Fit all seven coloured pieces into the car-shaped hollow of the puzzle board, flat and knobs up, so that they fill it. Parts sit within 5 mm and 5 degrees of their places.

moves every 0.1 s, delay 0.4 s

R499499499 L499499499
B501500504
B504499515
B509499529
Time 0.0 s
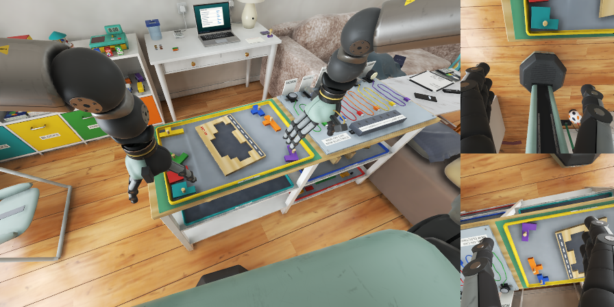C553 R562611353500600500403500475126t500425645i523574647m500574647r477574647e605505301 L453610308500600499597501525126t500576645i523426647m500426647r477426647e388516281

B514499543
L498501500 B517499554
B519498563
B521498570
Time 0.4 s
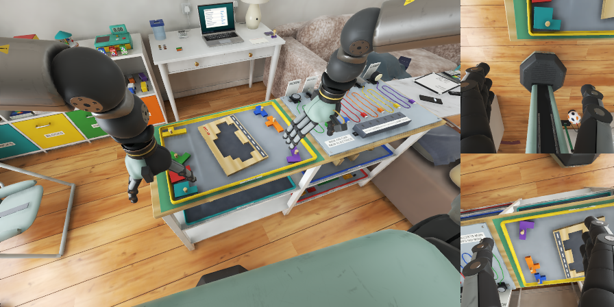C552 R562611353500600500403500475126t500425645i523574647m500574647r477574647e606505300 L453610308499600499597501525126t500576645i523426647m500426647r477426647e389516282

R500498497 B522498572
B522499573
B521499570
B519499563
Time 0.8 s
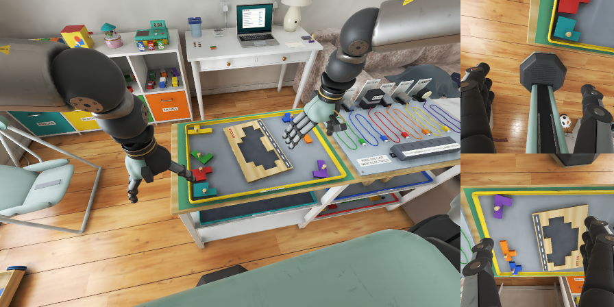C553 R562611353500600499403500475126t500425645i523574647m500574647r477574647e605505301 L453610308500600499597501525126t500576645i523426647m500426647r477426647e388516281

B516498553
B513499542
B508499529
B504499514
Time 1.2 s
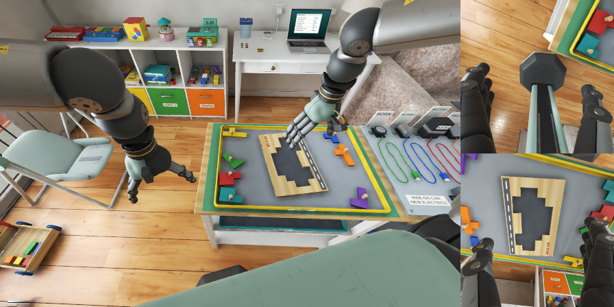C553 R562611353500600499403500475126t500425645i523574647m500574647r477574647e607505297 L453610308500600499597501525126t500576645i523426647m500426647r477426647e390515282

hold
R501499498
hold
L499500500
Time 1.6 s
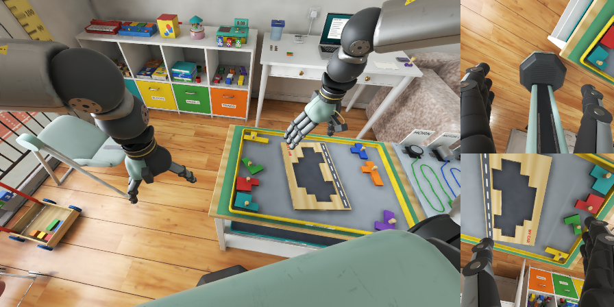C553 R562611352500600499403500475126t500425645i523574647m500574647r477574647e606505300 L453610307500600499597500525126t500576645i523426647m500426647r477426647e389515280

hold
hold
hold
hold
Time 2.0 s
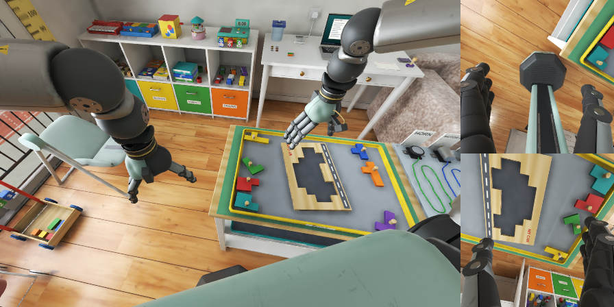C552 R562611353500600499403500475126t500425645i523574647m500574647r477574647e605505301 L453610308500600499597501525126t500576645i523426647m500426647r477426647e388516281

Ri500501500r500501500
Ri500507497r500507497
Ri500516492r500516492
Ri500518490r500518490
Ri500520487r500520487
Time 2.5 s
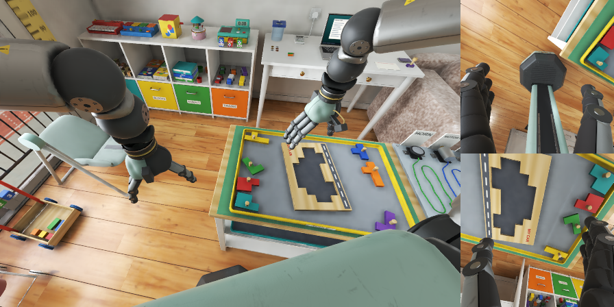C553 R562611353500600499403500475126t500425645i523574647m500574647r477574647e605505301 L453610308500600499597501525126t500576645i523426647m500426647r477426647e389516281

Ri500515490r500515490
Ri500510492r500510492
Ri500506495r500506495
hold
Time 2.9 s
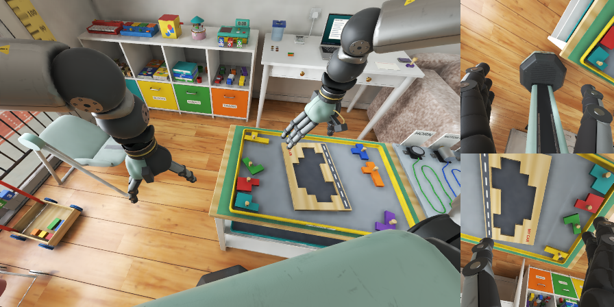C553 R562611353500600499403500475126t500425645i523586641m500574647r477586641e605505301 L453610308500600499597501525126t500576645i523426647m500426647r477426647e389516281

R500500498t500503500m500498500 L498500498
R504501497500502500500t500506500m500494500 L496500497e498497497
R509504495500504500500t500509500m500491500 L492499495e496493493
R517508492500506501500t500510500m500490500 L486499491e491491487
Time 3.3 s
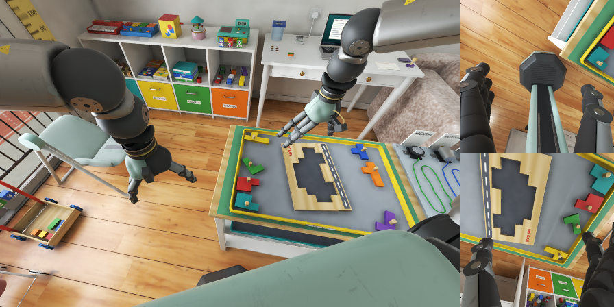C553 R562611353500600499403500475126t500424645i523601630m500574647r477601630e605505301 L453610308500600499597501525126t500576645i523426647m500426647r477426647e389516281

R525512488500509501500t500510500m500490500 L480499487e485496483
R534517484500512501500t500509500m500489500 L474499483e478501479
R541520481500515501500t500507499m500489499 L472500481e476504477
R545522479499516502500t500506499m500489499 L475500482e479504478
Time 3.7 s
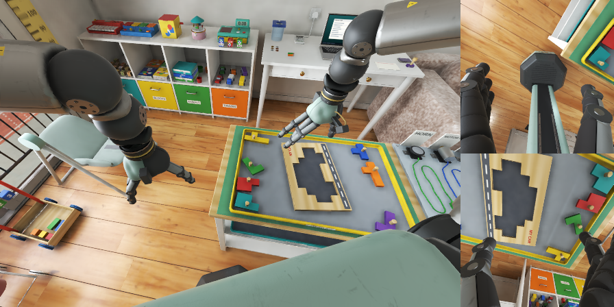C553 R564612352500600499403500478120t500430645i523602629m500568647r477602629e607506300 L452610307500600499597501525126t500576645i523426647m500426647r477426647e388514279

R546522478499516502500t500506500m500489500 L481499485
R544522478499516501500t500507500m500489500e525526469 L488499490
R541521477498516500500t500508500m500489500e514506473 L493500493
R541520476498516500500t500509500m500488500e505488476 L495500496
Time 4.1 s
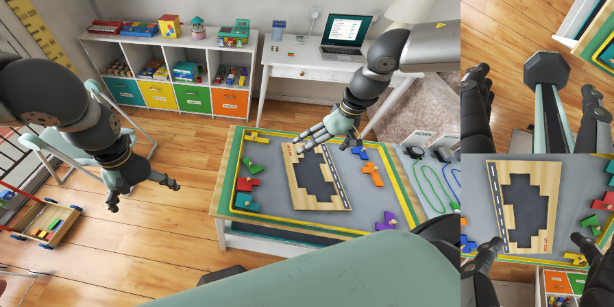C553 R581621345497600499400497498094t500441645i523602629m500553647r477602629e624519289 L440610300500600499597500525126t500576645i523426647m500426647r477426647e377514268

R542521473498516501500t500509500m500488500e502484478
R544520470498516501500t500509500m500488500
R543520467498516501500t500509500m500488500
R543520465498517501500t500509500m500489500
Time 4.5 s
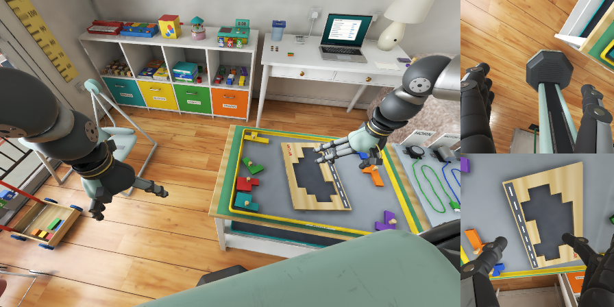C552 R596629338494600498402495518078t500447645i523602629m500542646r477602629e631526279 L436610297500600499597500525126t500576645i523426647m500426647r477426647e373515264

R542518464498517501500t500509500m500495500
R539517464498516501500t500510500m500495500
R536515466498515501500t500511500
R530515470498513501500t500512499m500498500
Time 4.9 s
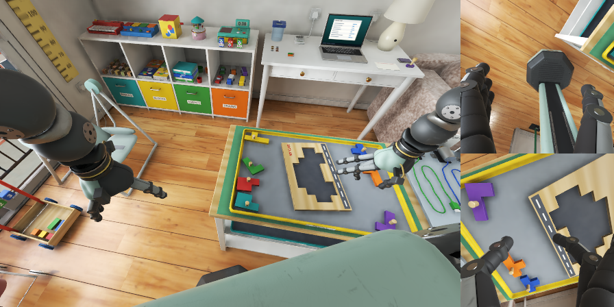C552 R617640324491600496410494544052t500457645i523602629m500527647r477602629e632519267 L435610296500600499597501525126t500576645i523426647m500426647r477426647e373515264

R524515475499511500500t500503499m500496499
R516515482499507500500t500511497i500497503m500482494r500497503
R510513489499504500500t500502500i500501500m500500501r500501500
R504511494t500504500m500504501
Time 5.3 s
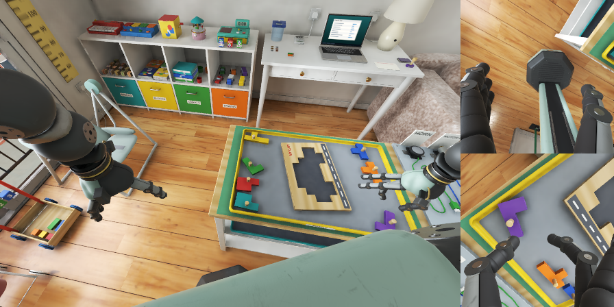C552 R632647311488599496422494562038t500466645i523602629m500522647r477602629e632517263 L435610296500600499597501525126t500576645i523426647m500426647r477426647e373515264

R501508498t500502501i500501499r500501499
R499504499
hold
hold
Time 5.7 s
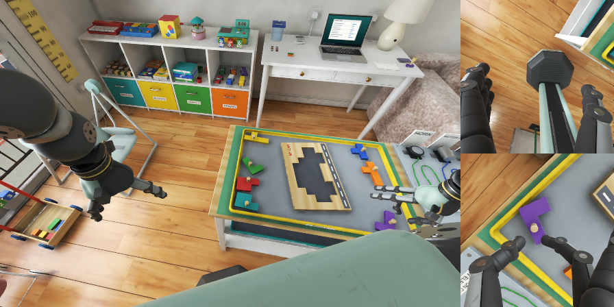C552 R640653303487599495430494571019t500475644i523602630m500512644r477602630e633520262 L435610297500600499597501525126t500576645i523426647m500426647r477426647e373515264

hold
hold
hold
R499498498 L499499498
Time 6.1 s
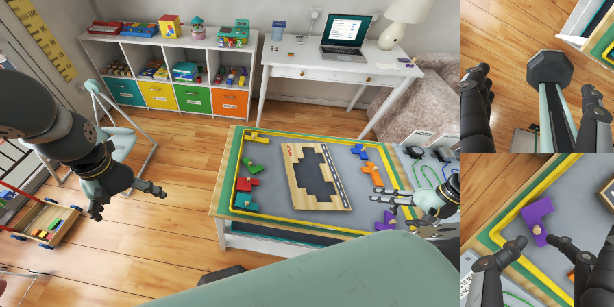C552 R640656303487599495430495571026t500477645i523601630m500521646r477601630e633522263 L435610296500600499597501525126t500576645i523426647m500426647r477426647e373515264

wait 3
R498504499
R497510499t500501500m500499500
R497517499t500505500m500495500
R499520499t500508500
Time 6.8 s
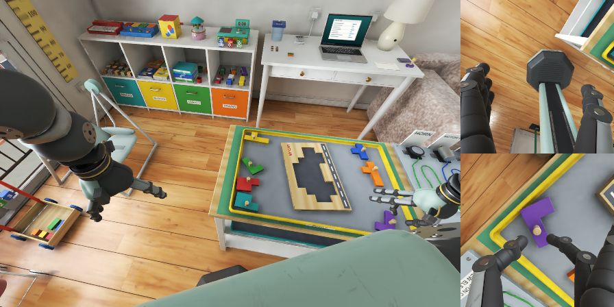C552 R640656303487599495430495571026t500477645i523601630m500521646r477601630e633521263 L435610296500600499597501525126t500576645i523426647m500426647r477426647e373515264

R500516499t500504500
R499508499t500505500m500495500
Rt500505500
Rt500502500m500498500
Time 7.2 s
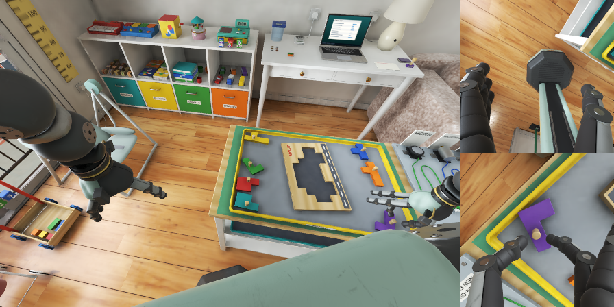C552 R639660303487599495430495571024t500478645i523601630m500520646r477601630e634525264 L435610296500600499597501525126t500576645i523426647m500426647r477426647e373515264

Rt500508497i500500499m500488495r500500499
R500499499t500517492i500497502m500473486r500497502
Rt500525486i500494505m500463477r500494505
R500498499t500524487i500494505m500467479r500494505
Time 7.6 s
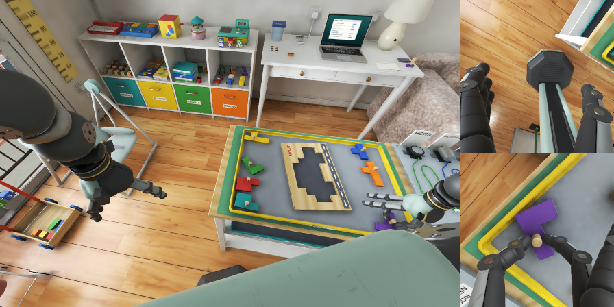C552 R639665303487599495430495571013t500484645i523601630m500514646r477601630e635528266 L435610296500600499597501525126t500576645i523426647m500426647r477426647e373515264

R499492499i500495503m500468481r500495503
R499484499t500523488i500496503r500496503
R498477500500499500500
R495473501500495500500i500495503r500495503
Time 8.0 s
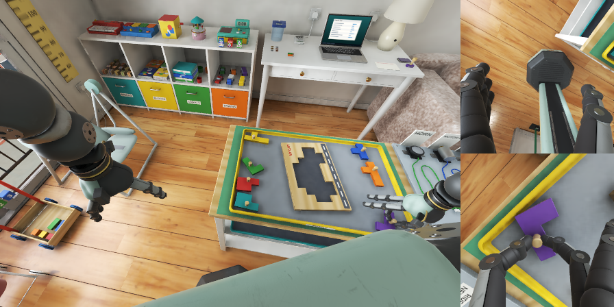C552 R639665303487599495430495571007t500486644i523596635m500511645r477596635e635528266 L435610296500600499597501525126t500576645i523426647m500426647r477426647e373515264

R490478505500488500500i500498501r500498501
R485485509500480500500
R480493514500472500500t500522489i500498501r500498501
R476497518500466500500i500496502r500496502
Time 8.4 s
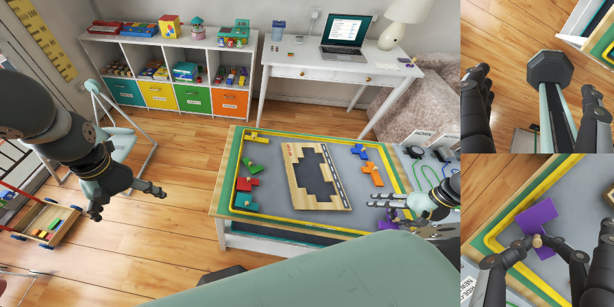C552 R639659303488599495430495571006t500487644i523591639m500511645r477591639e634524264 L435610296500600499597501525126t500576645i523426647m500426647r477426647e373515264

R473500519500462500500
R471500520500460500500i500496502m500469482r500496502
R471499519500461500500i500496502r500496502
R471499519500461500500
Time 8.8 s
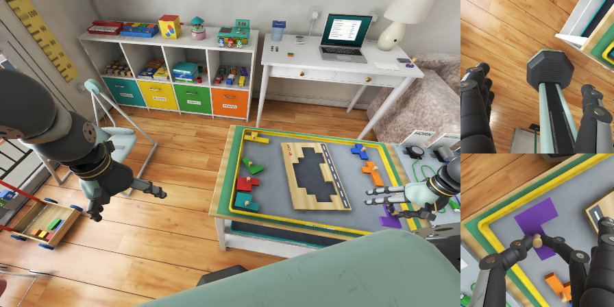C552 R632653308490599491410494543006t500487644i523587641m500511645r477587641e632521268 L435610296500600499597501525126t500576645i523426647m500426647r477426647e373515264

R471499520500460499500i500496502r500496502
R473499519500462499500
R476499516500467500500
R480499513500472500500
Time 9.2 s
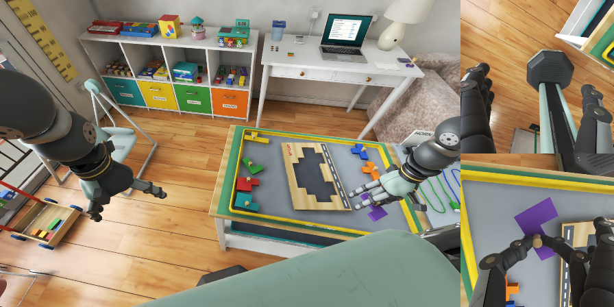C552 R620653317496599487401494485006t500487644i523582643m500511645r477582643e633528275 L435610296500600499597501525126t500576645i523426647m500426647r477426647e373515264

R483499511500476500500
R488499507500483500500
R494499502501490500500e500528498
R495498501501493500500e499505502
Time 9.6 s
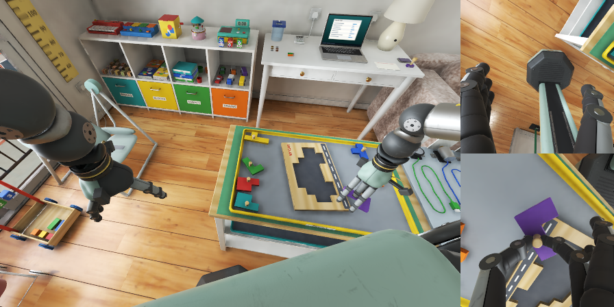C553 R609653325503599487423494437006t500487644i523580645m500511645r477580645e634543279 L435610296500600499597501525126t500576645i523426647m500426647r477426647e373515264

R495498502500493499500e499502505
R494498502500494500500e498505506
R495498503500493500500e498504507 L499499499
R495499503500493500500e499502506
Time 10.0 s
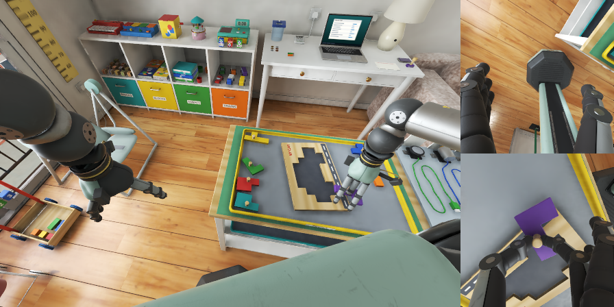C553 R605653328506599488439494421006t500487644i523579645m500511645r477579645e635557278 L435610296500600499597501525126t500576645i523426647m500426647r477426647e373515264

R495499502500494500500e498502507
R495499502500494500500e499501505
R495499501500494500500e498501506
R495499502500494500500e498502506
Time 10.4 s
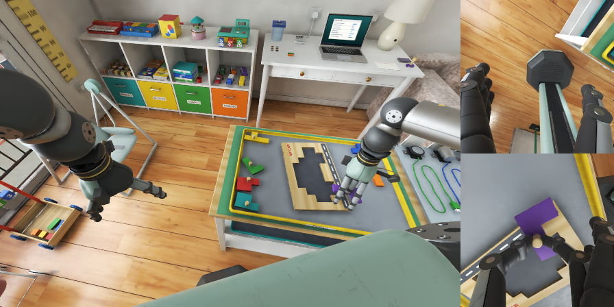C552 R603653329507599489447494416006t500487644i523579645m500511645r477579645e634557280 L435610296500600499597501525126t500576645i523426647m500426647r477426647e373515264

R494499502500493500500e498502506
R492499504501490500500e497502508
R487499508501483500500e495500514
R484499510500478500500e492501518
